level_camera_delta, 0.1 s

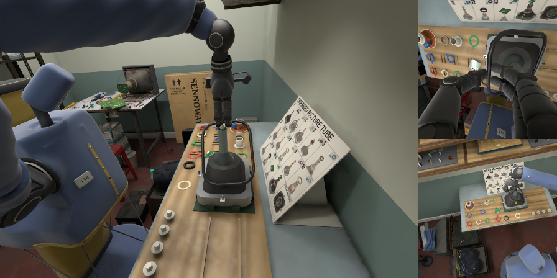R 32 267 630, 2 98 22, -12 22 -97, 4, tips 0 -10 176, 15 16 179, -15 17 178. Base. Camera 522, -4 48 88, 100 8 0

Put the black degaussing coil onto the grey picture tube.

R501535511479501502496t500507497i500488495m500491496 B500500500
